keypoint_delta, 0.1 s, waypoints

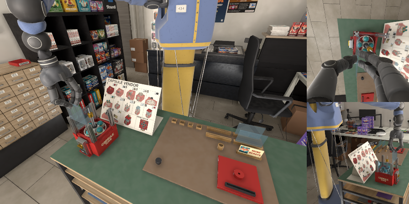R -374 336 518, 7 100 5, 47 -8 88, 0, tips 0 -11 175, 15 9 177, -15 9 178. Base. Camera 650, -1 55 84, 100 2 0

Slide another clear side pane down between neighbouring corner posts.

R501531500t500527485i500479489m500476487 B500500500
